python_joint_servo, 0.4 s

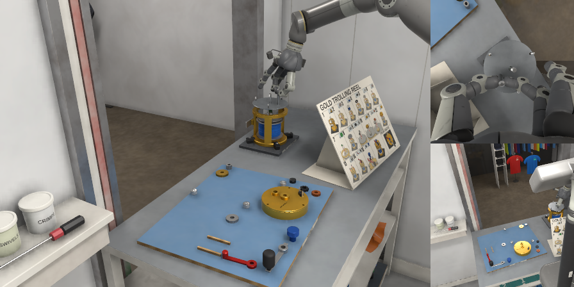R joints 30 57 7 55 -8 73 -14, 777 -267 1018, 24 21 -95, 78 -62 7, 6, tips 0 -17 157, 30 94 176, 0 12 160, -30 95 177. Torso joints 819. Base. Camera 105 1147 1522, 52 -75 -41, -83 -55 -4
arm.servo_j([0.521, 0.989, 0.126, 0.956, -0.135, 1.268, -0.237])
arm.gripper.move(0.006)
arm.move_thumb(0.000, -0.017, 0.157)
arm.move_index(0.030, 0.094, 0.176)
arm.move_middle(0.000, 0.012, 0.160)
arm.move_ring(-0.030, 0.095, 0.177)
torso.move(0.819)
base.move(0.000, 0.000, 0.000)

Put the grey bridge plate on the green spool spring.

arm.servo_j([0.529, 1.010, 0.139, 0.976, -0.126, 1.217, -0.228])
arm.gripper.move(0.000)
arm.move_thumb(0.000, -0.008, 0.153)
arm.move_middle(0.000, -0.007, 0.148)
